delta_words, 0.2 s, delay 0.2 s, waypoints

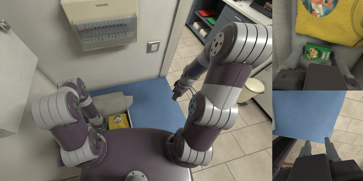R 253 627 349, 0 100 0, 80 0 60, 40. L -253 892 240, 0 100 0, 26 0 -97, 81. Base. Head 0 58. Camera 915, 0 85 53, 100 0 0

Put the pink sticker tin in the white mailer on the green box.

R right 0 ccw 1 L up 8 near 1 tipaway 0 close 1 B500500500
